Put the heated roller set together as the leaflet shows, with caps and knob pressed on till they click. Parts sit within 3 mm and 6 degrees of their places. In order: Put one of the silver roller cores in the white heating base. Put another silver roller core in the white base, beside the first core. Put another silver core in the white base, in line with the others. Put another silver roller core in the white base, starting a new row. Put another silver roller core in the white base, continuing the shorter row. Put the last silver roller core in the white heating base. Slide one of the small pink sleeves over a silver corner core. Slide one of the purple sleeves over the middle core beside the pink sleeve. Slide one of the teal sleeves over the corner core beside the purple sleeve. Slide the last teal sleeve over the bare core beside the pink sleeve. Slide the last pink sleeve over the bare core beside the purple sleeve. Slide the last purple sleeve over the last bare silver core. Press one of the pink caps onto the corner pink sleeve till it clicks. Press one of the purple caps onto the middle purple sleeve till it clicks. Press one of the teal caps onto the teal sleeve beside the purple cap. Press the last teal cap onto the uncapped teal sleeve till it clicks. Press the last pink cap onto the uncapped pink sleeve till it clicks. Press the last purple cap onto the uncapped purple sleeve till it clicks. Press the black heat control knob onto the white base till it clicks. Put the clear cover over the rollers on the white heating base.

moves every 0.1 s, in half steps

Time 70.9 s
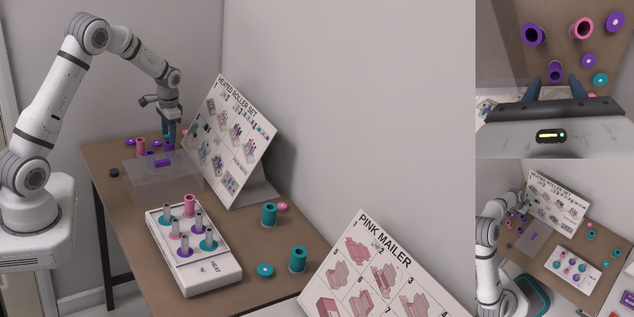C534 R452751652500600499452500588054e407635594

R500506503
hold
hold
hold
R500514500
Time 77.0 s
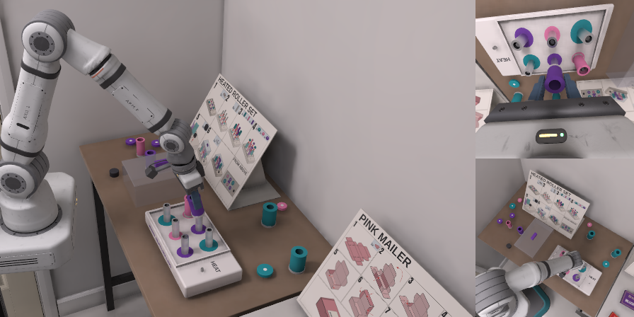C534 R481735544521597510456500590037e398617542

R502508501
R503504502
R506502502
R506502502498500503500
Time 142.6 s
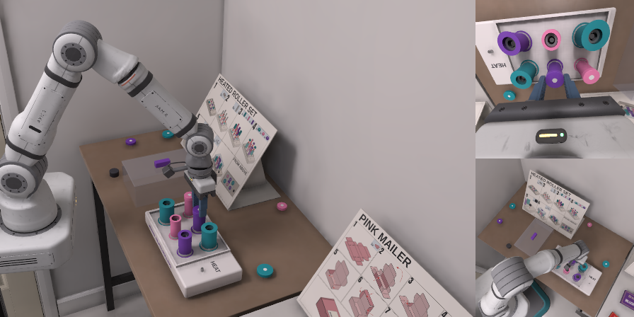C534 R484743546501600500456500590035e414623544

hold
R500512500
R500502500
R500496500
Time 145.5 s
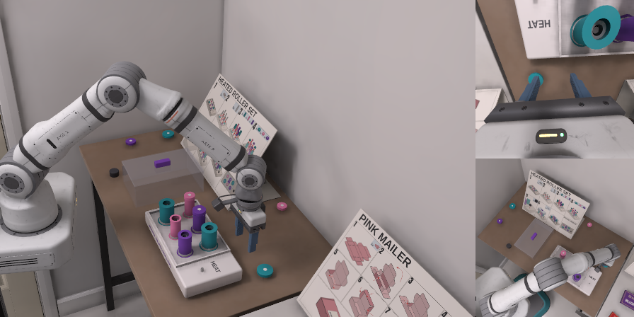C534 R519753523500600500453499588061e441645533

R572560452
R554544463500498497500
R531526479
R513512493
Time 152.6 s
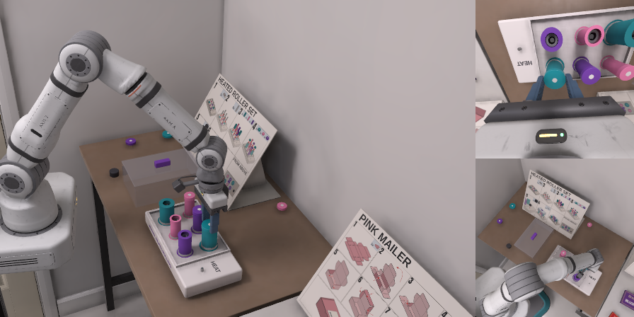C534 R492742529500600500456500590042e419626537

R498504499500500500513
hold
R500500500
hold
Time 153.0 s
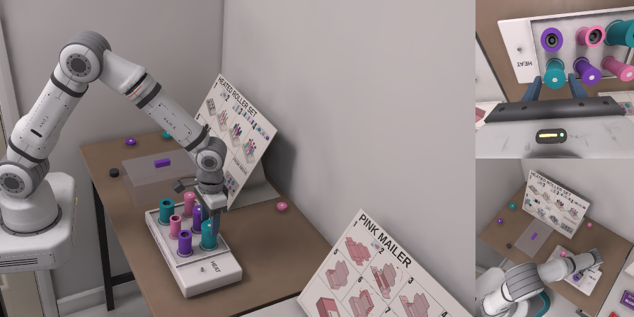C534 R492743529500600500456500590056e419626537

hold
hold
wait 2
R497470508
R493444522500496500505
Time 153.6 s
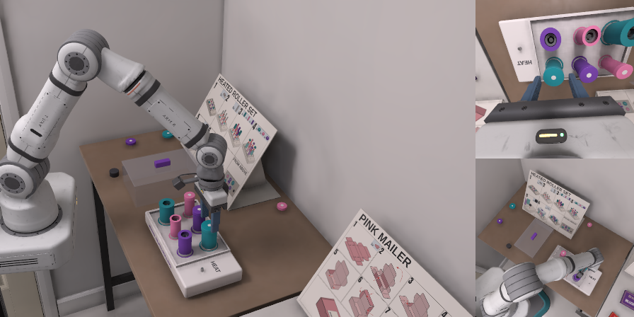C534 R492738530500600500456500590055e418625538

R484442553501488498500
R478458581503482500500
R474474599503478500500
R472488605503476500500
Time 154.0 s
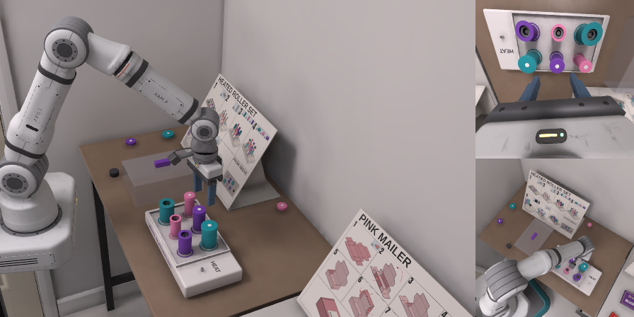C534 R486730548501600501443499582060e409621544

R472496605503476500500
R471504606503478500500
R471508606504478498500
R471510606504476498500
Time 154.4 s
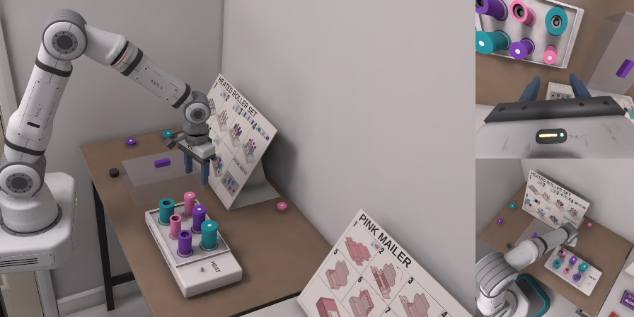C534 R480731572502600503430499571060e405619551

R472512605503476500500
R472516605503476500500
R472516605506476499500
R471516606506478499500
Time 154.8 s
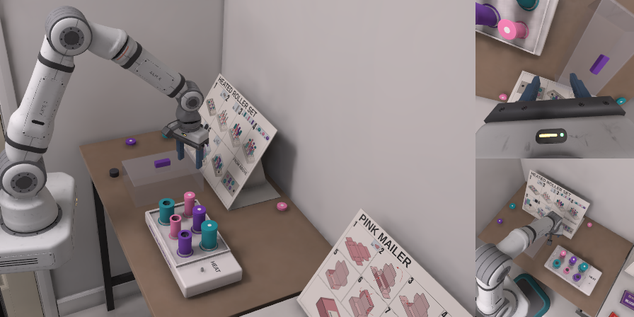C534 R473734594501600506418498557060e404620559

R471518606504478498500
R472518605503476500500
R472516605503476500500
R472518605504478498500
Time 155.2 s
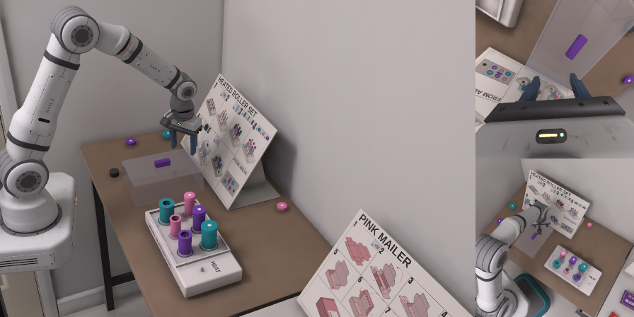C534 R467738617501600507409498542060e405623569

R472518605504478498500
R472518605504476498500
R472520605504476498500
R472520605504476501500
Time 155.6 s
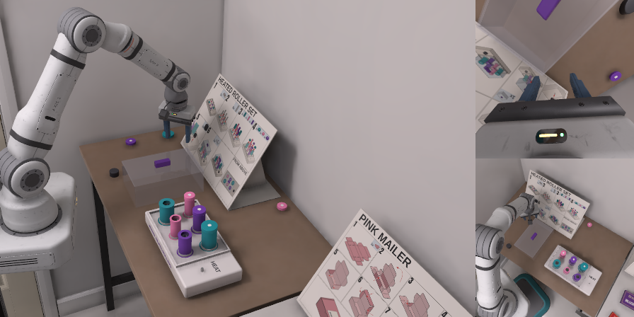C534 R460742640501600509403498525060e406627581

R472522605504478501500
R473524603504478498500
R472526602504476498500
R472528602504478498500
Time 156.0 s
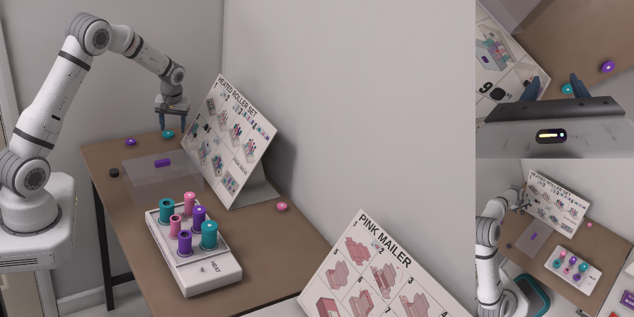C534 R454748663500599511400499508060e407635594

R473532600504478498500
R474538599503478500500
R476548590503480500500
R480556575504484498500
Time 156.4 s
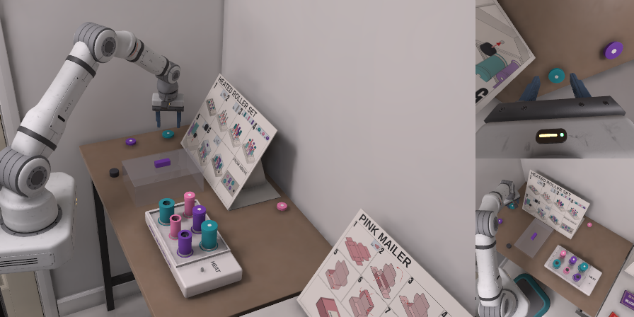C534 R448757683498599513400499492060e408647608

R489546547503490500500
R495530519
R499516504503498500500
hold
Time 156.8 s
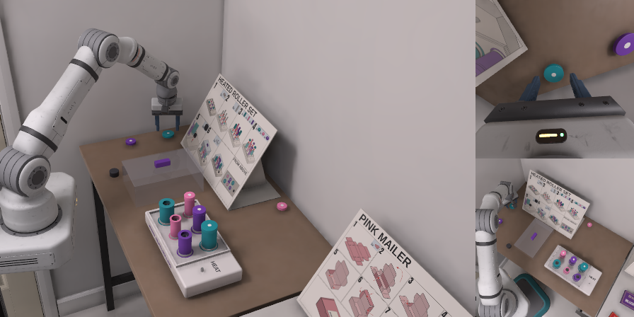C534 R447763688498599514401500489060e409653613

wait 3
R500500500
hold
hold
R501512498
R501524498498500499500
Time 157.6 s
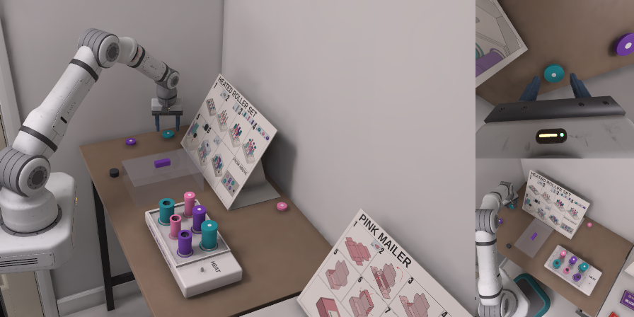C534 R447764688498599514401500489060e409653613

R503524500
R500518500
hold
R500502500
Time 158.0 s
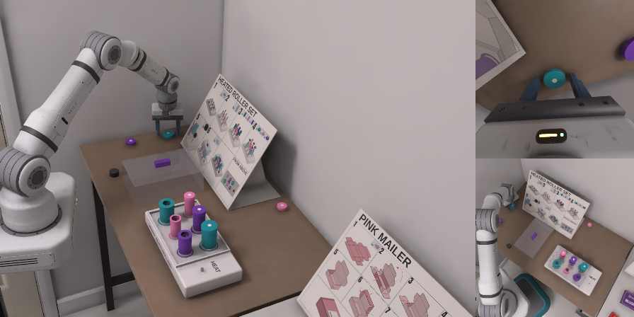C534 R447768687499599513401500489060e410655615

R500500500500500500460
R500500500500500500460
R500500500500500500460
hold
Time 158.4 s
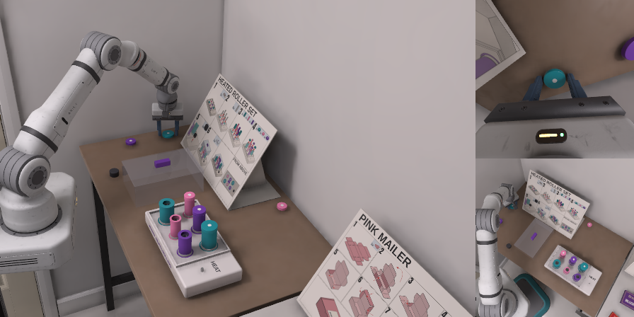C534 R447768688499599513401500489046e410656615

R500498500500500500460
R500498500500500500460
R500498500500500500490
R498500499500500500490
R498500499500500500490
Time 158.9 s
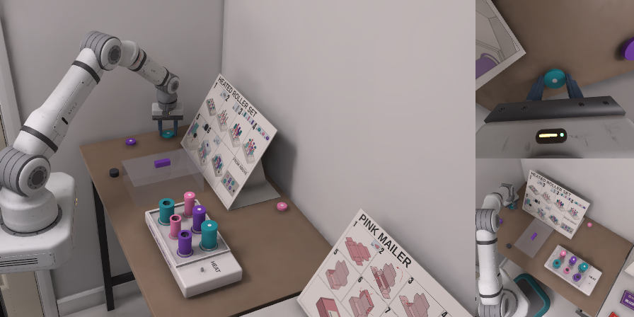C534 R447768687499599513401500489042e410655615

hold
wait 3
R501464493500502500500
R502428478500506500500
R504418450500514500500
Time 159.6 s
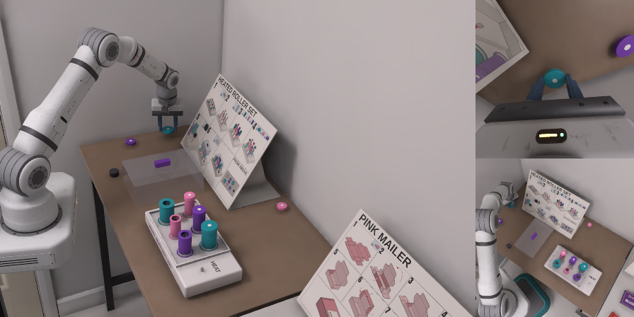C534 R447761686499599514400500491042e408650611

R506428426500520500500
R510440409500524500500
R510450399499526502500
R509462393499528502500
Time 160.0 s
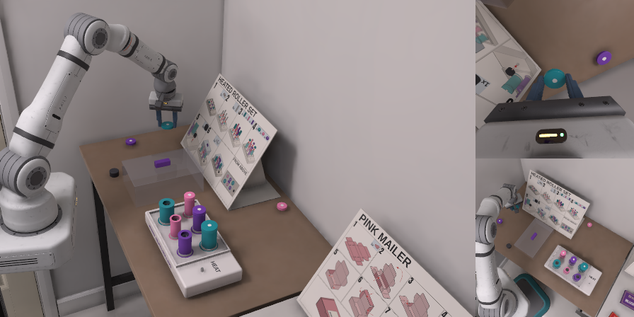C534 R449747667501599514400500508042e405635596

R509470393497528500500
R509474391497528500500
R510478389500528500500
R510482389500530500500
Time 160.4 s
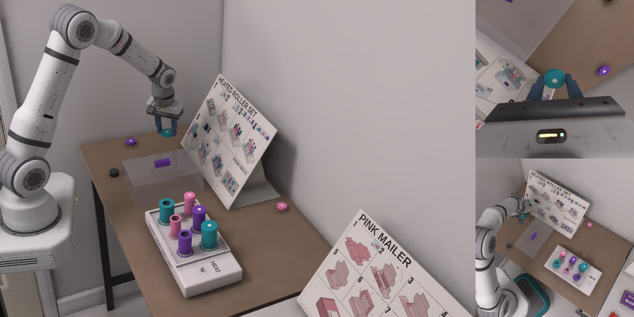C534 R451741643504599514404500529042e401625581

R510484389497530500500
R510486389497528500500
R510486389499528502500
R510488389499530502500
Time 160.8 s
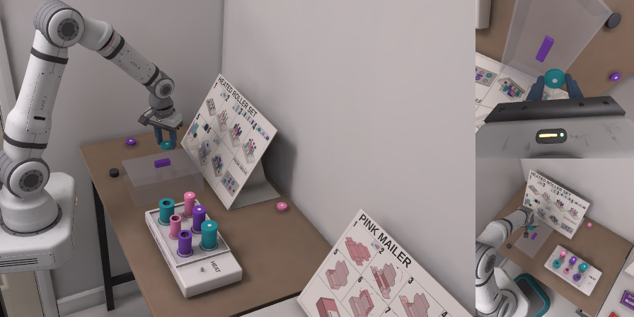C534 R454738619506599512413499550042e396619567

R510490389498530499500
R511490387498530499500
R510490386497530500500
R510492386497530500500
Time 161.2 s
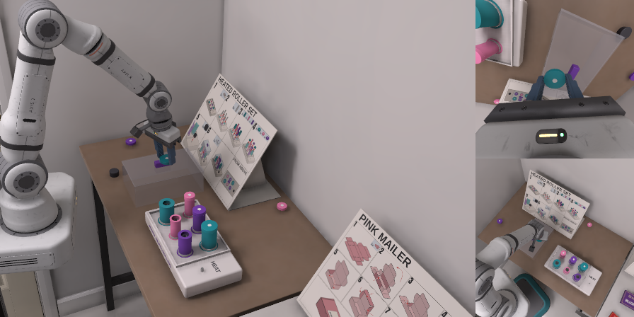C534 R456736594509599510427499568042e390615556

R511494387497530500500
R511494387498530499500
R511498387498530499500
R510504389499528502500
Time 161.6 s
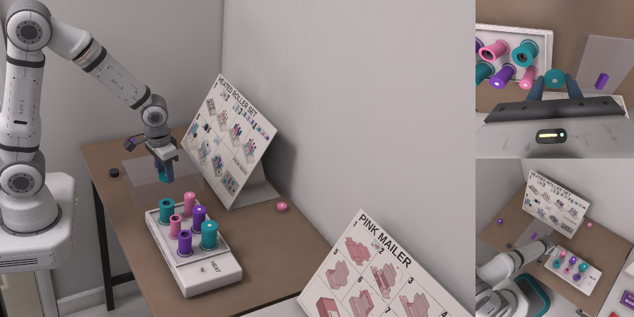C534 R458735570511599508444500583042e386613548

R510510399499526502500
R508516431497518500500
R504518462497510500500
R503512487
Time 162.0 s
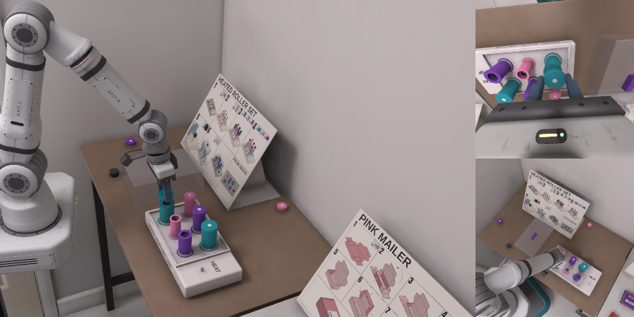C534 R460738554511599506456500590042e388614545

R502506497
hold
R500502500
hold
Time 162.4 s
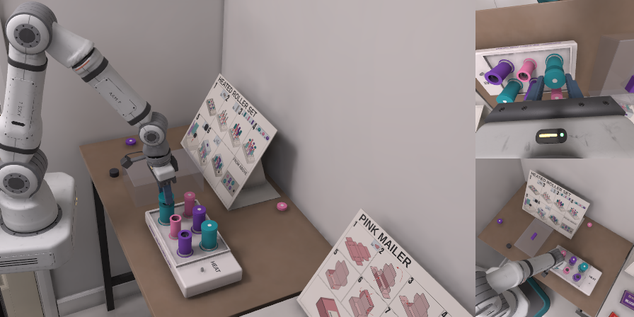C534 R460739554511599506456500590042e388614545

hold
hold
R500506500
R502514501
R503516500
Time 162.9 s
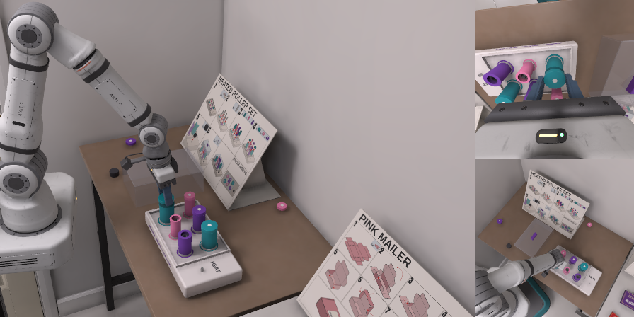C534 R460740554511599506456500590042e390614545

R501514498
R498514499
R500514500
R500518500
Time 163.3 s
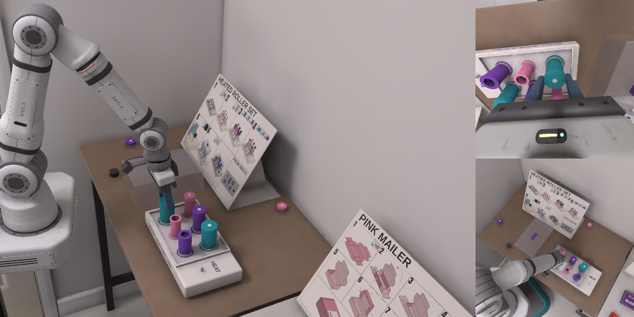C534 R460742554512599506456500590042e392615545

R502522501500500500500
R502522501
R500524500
hold
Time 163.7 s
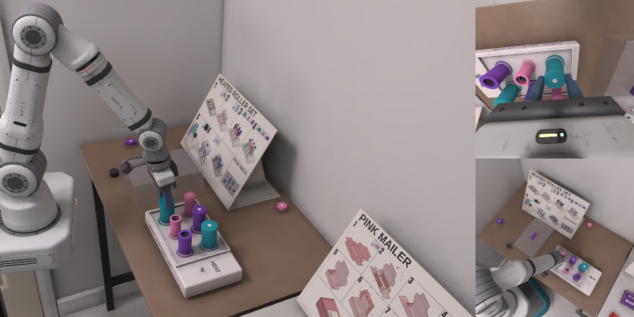C534 R460743554513599506456500590042e392615545

hold
R500512500
R500502500
R499494502
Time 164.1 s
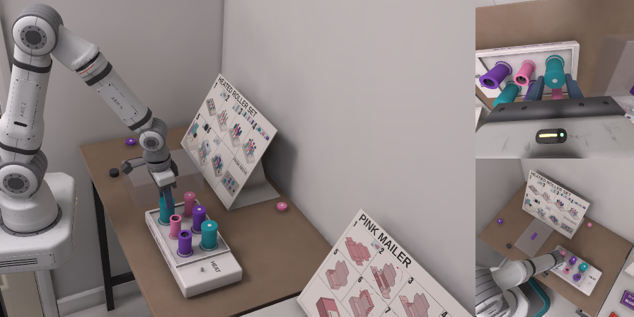C534 R460743554512599506456500590042e392615545

R497490500
R498490499
hold
hold
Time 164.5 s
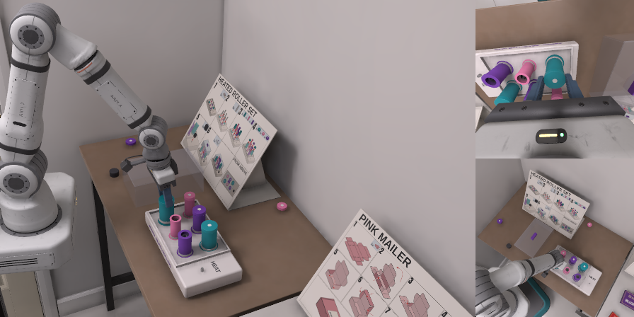C534 R460741554512599506456500590042e390614545

hold
R500504500
R500508500
R500508500
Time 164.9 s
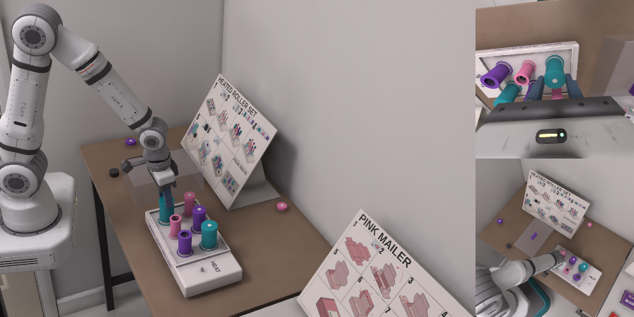C534 R460742554512599506456500590042e391614545

R500504500500500500513
hold
hold
hold
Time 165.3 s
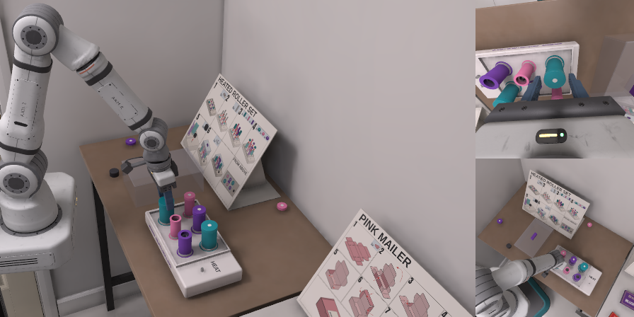C534 R460743554512599506456500590055e392615545

hold
hold
R507472501500498500500
R520448500501494498492
R552454502504486495500
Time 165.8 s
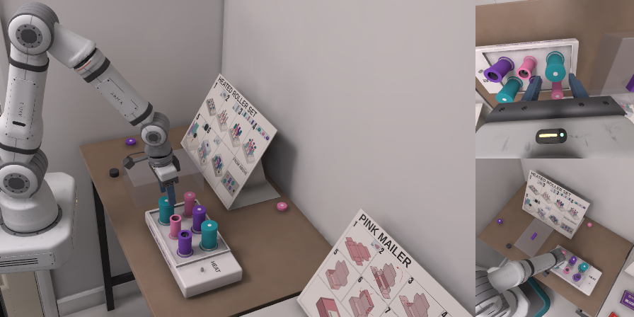C534 R462737554512599506454500589055e388614545

R583476504506480495500
R604502507506476495500
R608516510506474495500
R606526516508472493500
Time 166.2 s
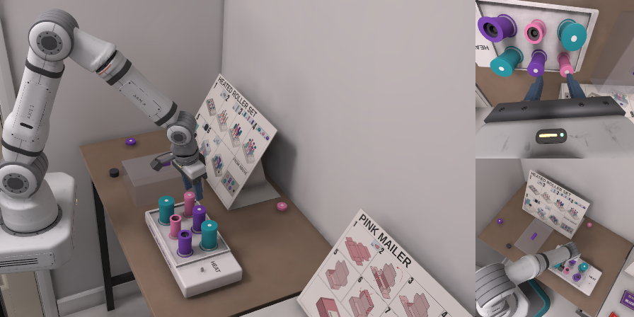C534 R482736556514598513440498580047e403618545

R605532521509472492500
R602536525508474493500
R601538530506474492500
R599540536507474491500
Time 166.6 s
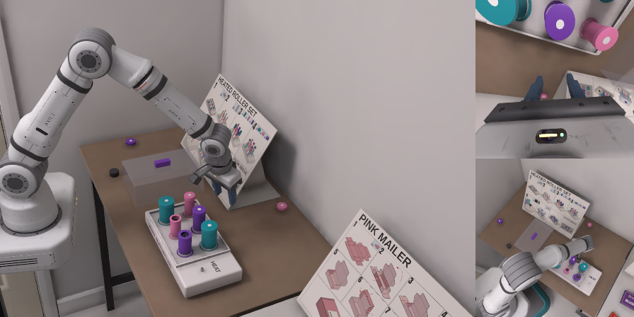C534 R505743561515597522425497566047e423629545

R596540539509474492500
R594540545508474493500
R592540548508474493500
R591542552508474493500
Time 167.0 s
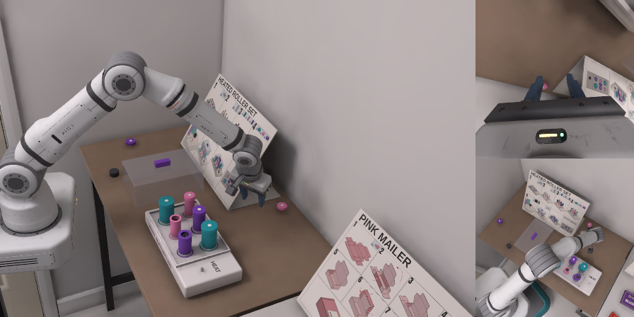C534 R526752571514594530413497549047e441644548

R588540556507474491500
R583540559507476491500
R573536556508478493500
R553526543505484496500
